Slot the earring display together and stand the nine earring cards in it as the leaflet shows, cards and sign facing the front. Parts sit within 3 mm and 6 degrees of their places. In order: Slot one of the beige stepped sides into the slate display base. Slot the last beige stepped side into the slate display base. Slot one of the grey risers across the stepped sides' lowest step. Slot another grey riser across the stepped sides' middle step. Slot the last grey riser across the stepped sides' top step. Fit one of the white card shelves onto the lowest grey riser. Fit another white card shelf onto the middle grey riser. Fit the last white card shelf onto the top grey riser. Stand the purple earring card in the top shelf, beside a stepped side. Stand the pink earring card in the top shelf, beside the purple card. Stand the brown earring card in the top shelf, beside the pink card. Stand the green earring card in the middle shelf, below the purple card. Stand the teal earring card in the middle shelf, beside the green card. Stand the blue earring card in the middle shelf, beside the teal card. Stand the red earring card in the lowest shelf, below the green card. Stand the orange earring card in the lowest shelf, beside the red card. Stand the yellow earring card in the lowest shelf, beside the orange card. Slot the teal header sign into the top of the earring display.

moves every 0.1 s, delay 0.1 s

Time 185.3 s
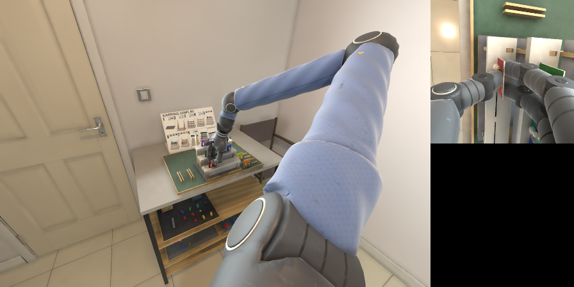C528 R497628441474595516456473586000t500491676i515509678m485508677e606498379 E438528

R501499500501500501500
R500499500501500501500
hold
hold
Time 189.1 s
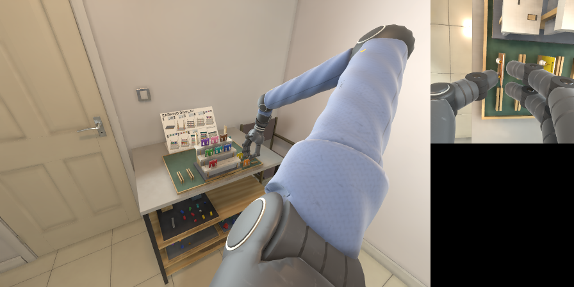C528 R552637467479598501454489588009t500483676i515514678m485515678e608495375 E438528

R499505499
R497512499501500500500
R496514498
R496511498
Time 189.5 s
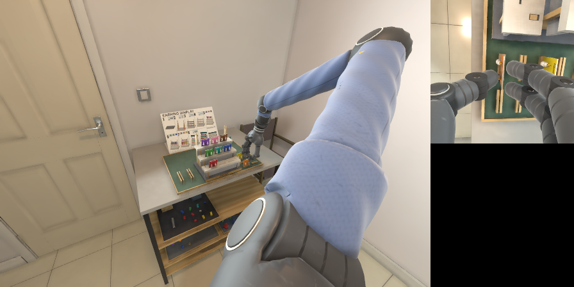C528 R551640468479598502454488588009t500483676i515514678m485515678e608497376 E438528

R498505499
hold
hold
Rt500504500i500494499m500496500
hold
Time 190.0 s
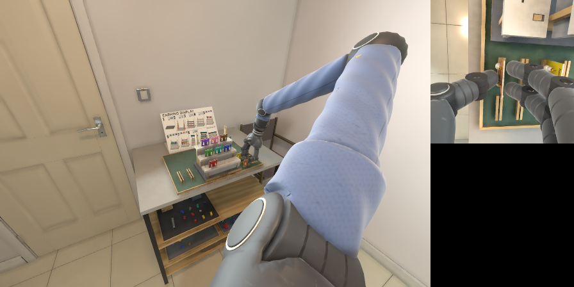C528 R550643467479598502454488588009t500483676i515514678m485515678e608499377 E438528

Ri500494500
Rt500504500i500500501m500496500
Rt500504500i500501500m500496500
Rm500496500
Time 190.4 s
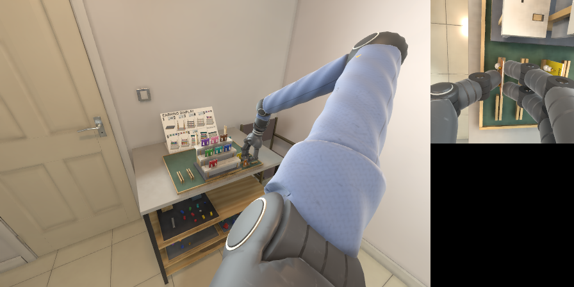C528 R550643467479598502454488588001t500487676i515510679m485511678e608499377 E438528

Rt500503498i500494497m500497498
Rt500513493i500485494m500489494
Rt500523487i500478490m500481490
Rt500525486i500478490m500479490
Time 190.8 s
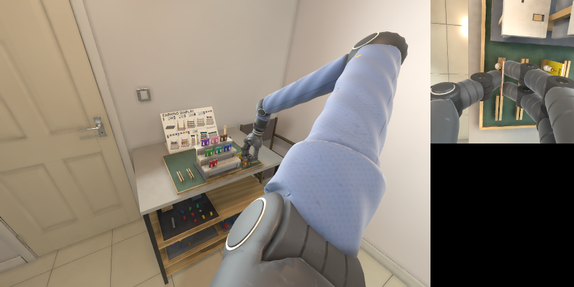C528 R550643467479598502454488588000t500490675i515508677m485509677e608499377 E438528

Ri500479490m500480490
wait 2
R501493498
R501487498e497495500
R500478497501500500500
R498472496502499500500
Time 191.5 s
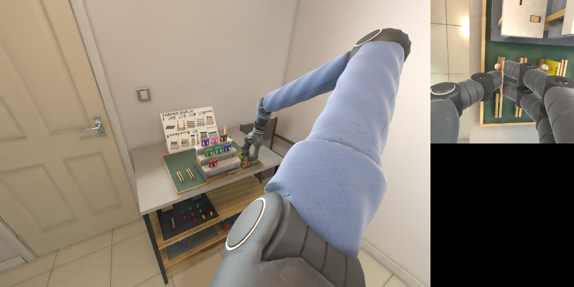C528 R550640467479598503454488588000t500490675i515508677m485508677e608497376 E438528

R493463493503498499500
R486458489504497499500
R475464484506496499500
R466475480506496499500
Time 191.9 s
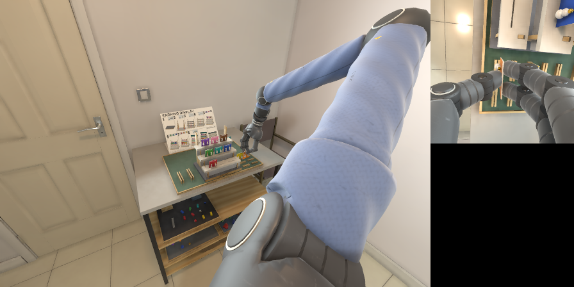C528 R546625464480598508451483586000t500490675i515508677m485508677e609488369 E438528

R460487478505497498500
R456495476505497498500e493498505
R454500476505497499500e492501509
R455501477505497499500
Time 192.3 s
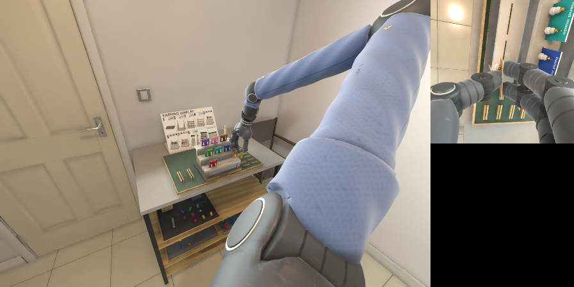C528 R528620454483597515446478581000t500490675i515508677m485508677e609484367 E438528

R460502483505497499500
R468504490504497499500
R481507495503498500500
R492509497
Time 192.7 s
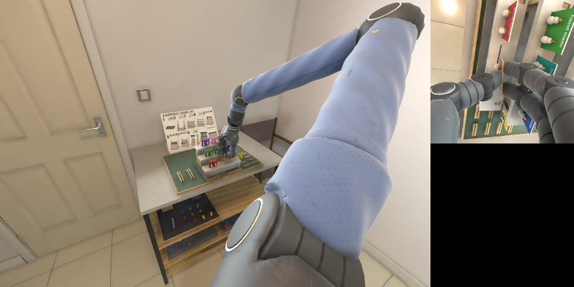C528 R513622449484596521442473577000t500490675i515508677m485508677e605486372 E438528

R499505498
hold
hold
hold
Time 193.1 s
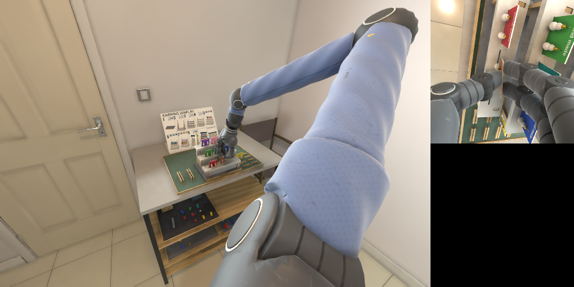C528 R512625448483596522442472577000t500490675i515508677m485508677e604488374 E438528

R500501500499500499500
R500503500498500499500
R499502500
R499500499499501499500
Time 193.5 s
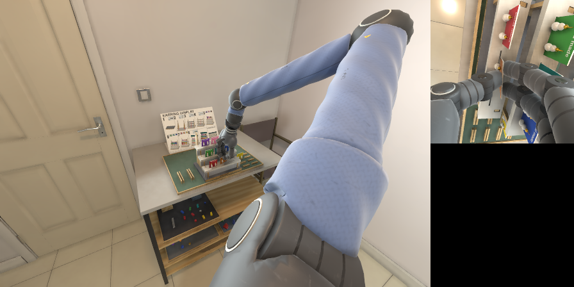C528 R512626449484597520442474577000t500490675i515508677m485508677e604488375 E438528

R497500497497501498500
R495500497496500497500
R495500496496501497500
R495499495496502497500
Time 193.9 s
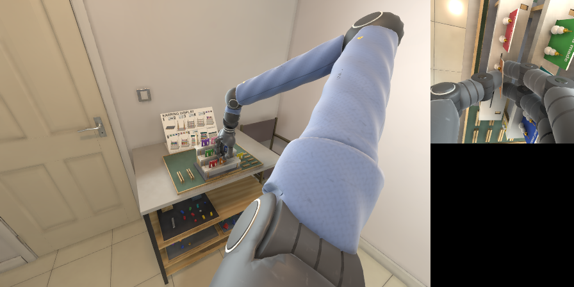C528 R511626448487598516442479579000t500490675i515508677m485508677e601489378 E438528

R496500495497504498500
R496500495498507499500
R497500495501508501500
R497501497504508502500
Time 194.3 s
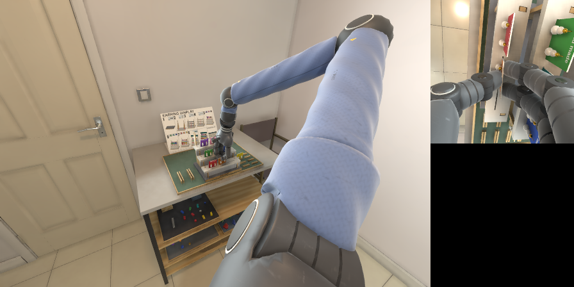C528 R509626447491599514448483584000t500490675i515508678m485508677e598490380 E438528

hold
R500498498
hold
hold
R502499500499500504500
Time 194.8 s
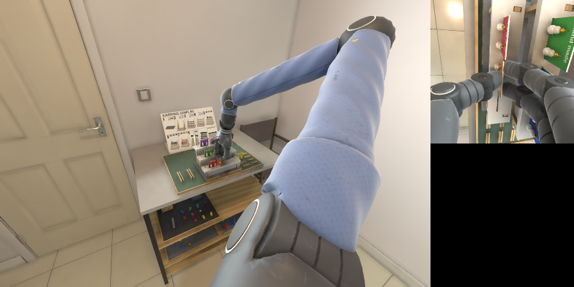C528 R508627447490598517453480586000t500490675i515508678m485508677e599490380 E438528

R504500502499500508500
R506501503499500510500
R507501503500499510500
R506502503500499509500
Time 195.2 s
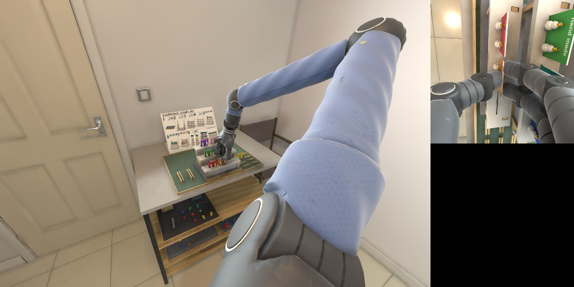C528 R509627448481597516455477587000t500490675i515508678m485508677e605492377 E438528

R505502503500499506500
R503501502
R501499501501500501500
hold
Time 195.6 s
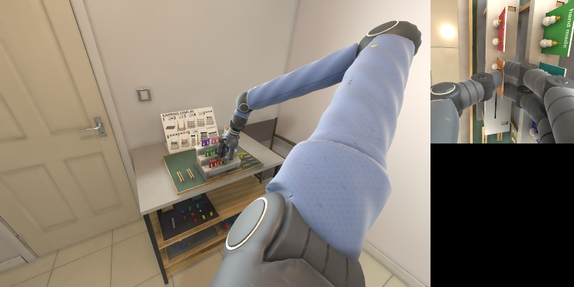C528 R511629449472595515456474586000t500490675i515508678m485508677e609494373 E438528

hold
hold
Rt500519490i500484492m500486493
Rt500506497i500494498m500495498
Rt500499500i500501500m500501500
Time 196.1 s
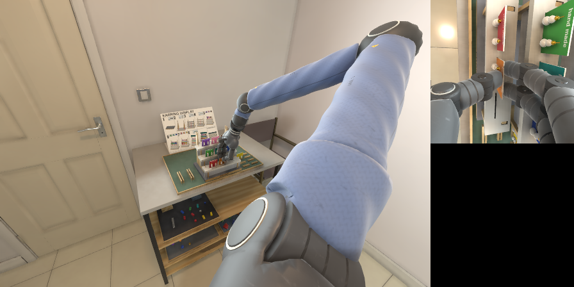C528 R511629449472595516457473586000t500490675i515508678m485508677e610494373 E438528

Rt500498500i500502500m500502500
Rt500497500i500503500m500503500
Rt500497500
Ri500502500m500502500
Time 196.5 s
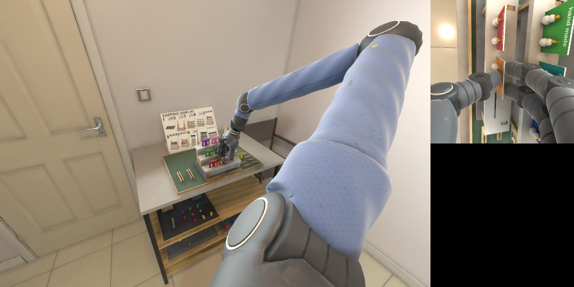C528 R511629450472595516457473586002t500487675i515511678m485511677e610494373 E438528

Ri500503500m500502500
Rt500499501m500503501
Rt500498501
hold
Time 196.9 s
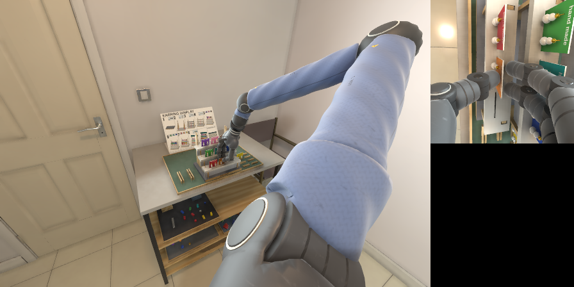C528 R511629449472595516456473586006t500485676i515514678m485513678e610494373 E438528

Ri500501500
Rt500499500m500501500
hold
R501497498
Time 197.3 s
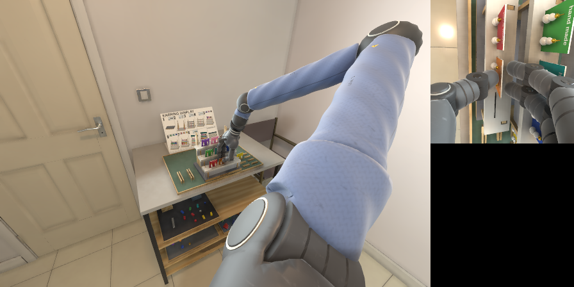C528 R511629449472595516456473586009t500484676i515515678m485515678e610494373 E438528

R503490497
R505483496
R511479498499500500500
R518479503498500499500e500488491
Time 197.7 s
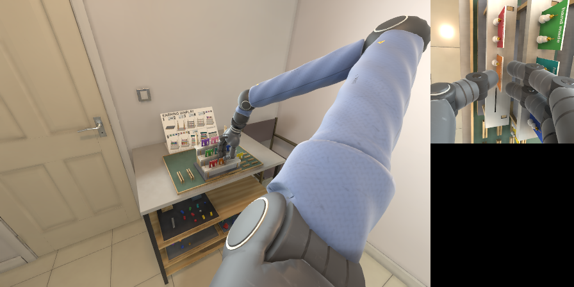C528 R513624449472595516456473586009t500484676i515515678m485515678e611492371 E438528

R528481511497500499500e499488492
R535483518497499498500
R539488524497499498500
R537494528497500498500
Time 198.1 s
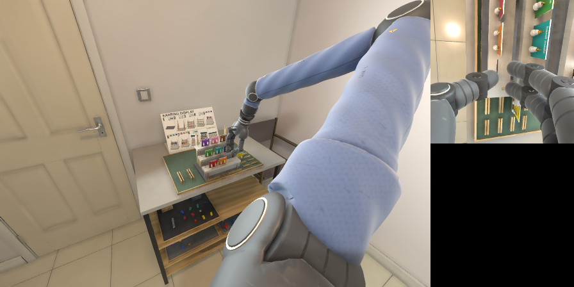C528 R526617455474596512455477587009t500484676i515515678m485515678e611486366 E438528

R533503533497500498500
R527512535497500498500
R520521536497500498500
R514526535497500498500e477523536
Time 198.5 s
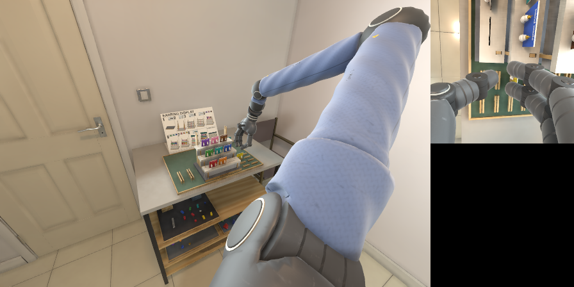C528 R539620470476597506455483588009t500484676i515515678m485515678e608488371 E438528

R509529532498500498500
R505530528498500498500
R502525518499500498500
R500519508
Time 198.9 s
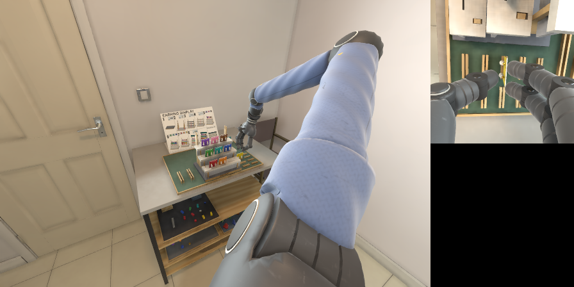C528 R543634483478598501454489588009t500484676i515515678m485515678e599497384 E438528

R499508501501500499500
hold
R500498499
hold
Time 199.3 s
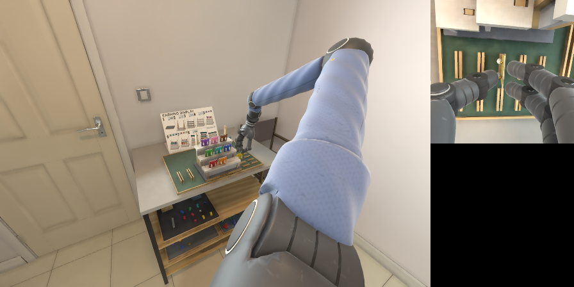C528 R542637485479598501454489588009t500484676i515515678m485515678e597501387 E438528

hold
hold
R498505499
R497511499
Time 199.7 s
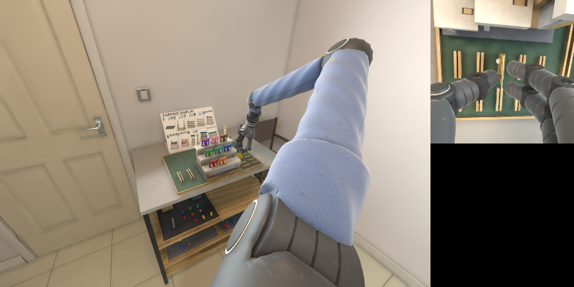C528 R542638485479598502454489588009t500484676i515515678m485515678e597501388 E438528

R497514499
R497511499
R498505498
hold
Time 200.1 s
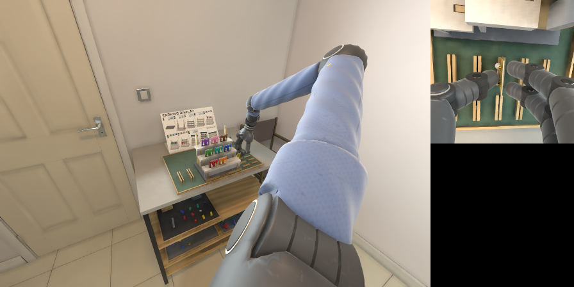C528 R541644485479598501454489588009t500484676i515515678m485515678e597505390 E438528

hold
Rt500504500i500496500m500496500
Ri500495500m500495500
Rt500504500i500495500m500495500
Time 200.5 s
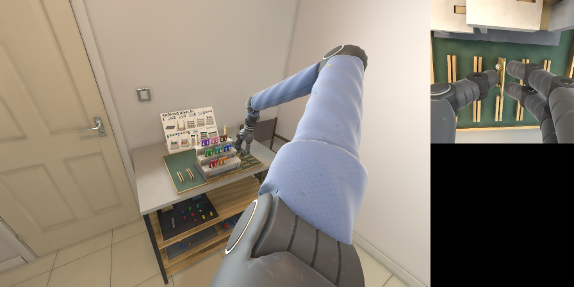C528 R541644485479598502454489588006t500485676i515514678m485514678e597505390 E438528

Rt500504500i500495500m500495500
Rt500504500i500495500m500495500
Rt500503498i500496498m500496498
Rt500513493i500489494m500489494
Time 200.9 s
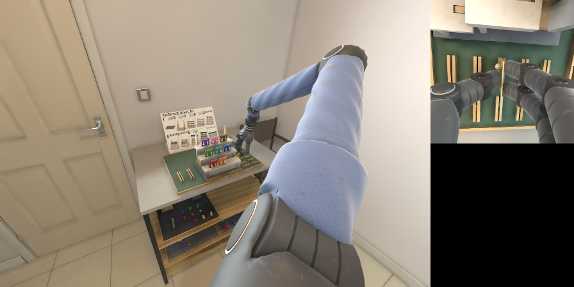C528 R541644485479598502454489588000t500489677i515510679m485510679e597505390 E438528

Rt500523487i500481490m500482490
Rt500526485i500479489m500480489
R501496498t500525486i500480490m500480490
R501492498
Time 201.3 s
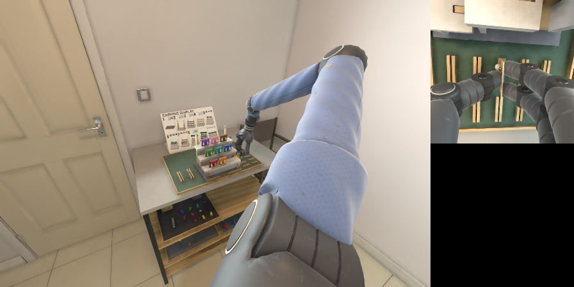C528 R541644485479598502454489588000t500491675i515508677m485508677e597505390 E438528

R501487498
R502479495501500500500
R502473490503499500500
R502466479505497499500e508475480
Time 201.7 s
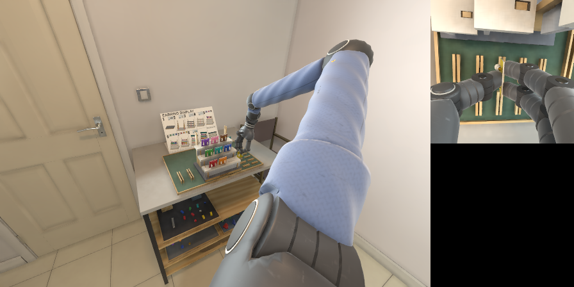C528 R541638484479598503454487588000t500491675i515508677m485508677e598502387 E438528

R502462469505496499500e511468472
R497466461506496499500
R489474457506496499500
R479486457506496498500
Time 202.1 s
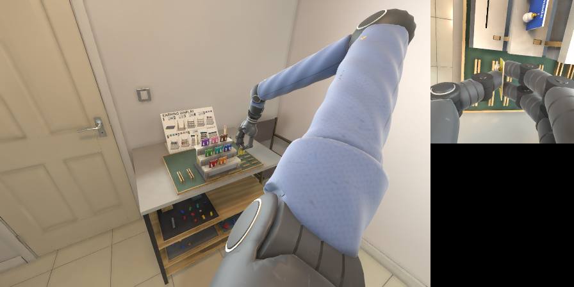C528 R541624470481597511449480584000t500491675i515508677m485508677e604488374 E438528

R471494461506496498500
R468500472506496498500
R471502484505497498500e494500507
R481507493503498499500
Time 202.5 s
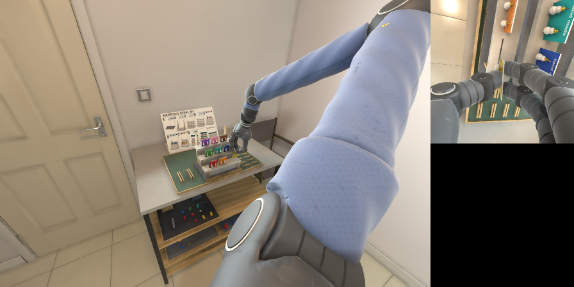C528 R529622457483597520443474578000t500491675i515508677m485508677e607482367 E438528

R492509497
R499506498
hold
R500498499
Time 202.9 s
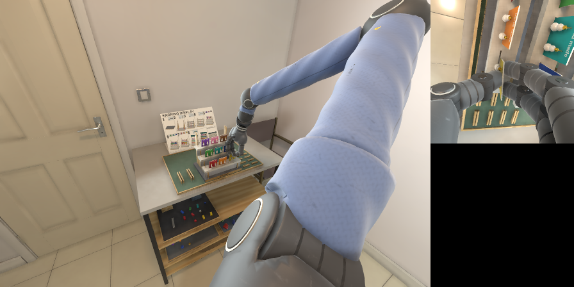C528 R525626455483596521442473577000t500491675i515508677m485508677e606484369 E438528

hold
hold
hold
R501501499
R501502500500499500500
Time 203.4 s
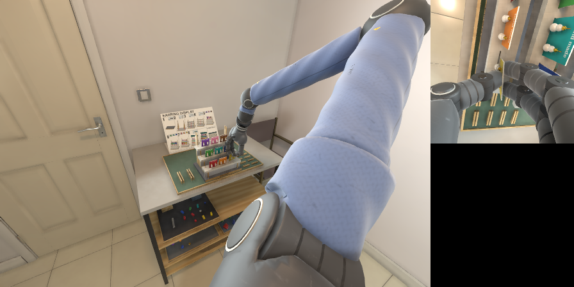C528 R525625456483596521442473577000t500491675i515508677m485508677e606484370 E438528

R500501500
R498500499499500499500
R497499497497500498500
R496499497496500497500
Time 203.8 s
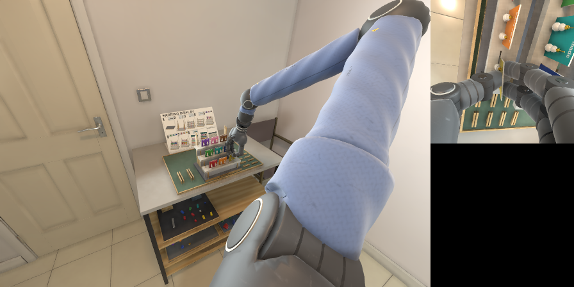C528 R525627456484597520442474577000t500491675i515508677m485508677e605484371 E438528

R494499496496501497500
R495499495496502497500
R495499495497505498500
R497500495498507498500
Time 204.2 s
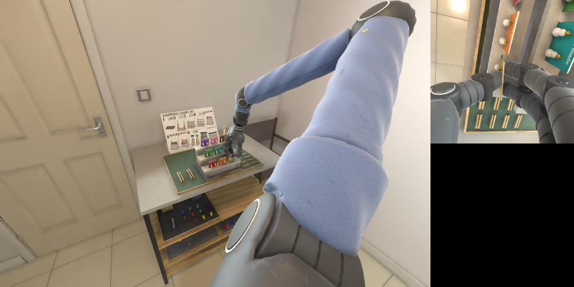C528 R523627455488598515442481579000t500491675i515509677m485508677e601484374 E438528

R497500496501508500500
R497500497504508502500
R499499497
R500498498501501501500
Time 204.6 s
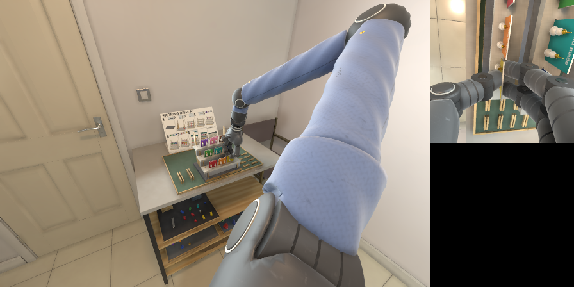C528 R522627454490598517451480585000t500491675i515509677m485508677e601486375 E438528

hold
hold
R502499500499500504500
R504500502499500508500
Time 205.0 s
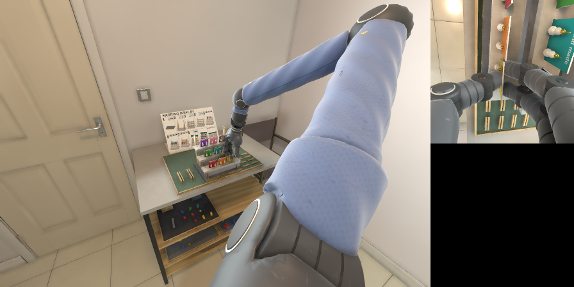C528 R522627454489598518452479585000t500491675i515509677m485508677e602486375 E438528

R506501503499499510500
R506502503499499511500
R506502504500499509500
R505502504501499506500
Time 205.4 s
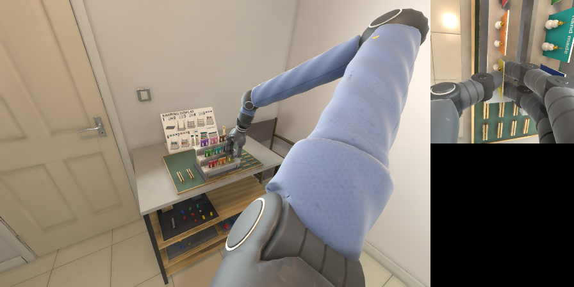C528 R523628455476596516455475586000t500491675i515509677m485508677e609489371 E438528

R503501502
hold
Rt500523487i500479489
hold
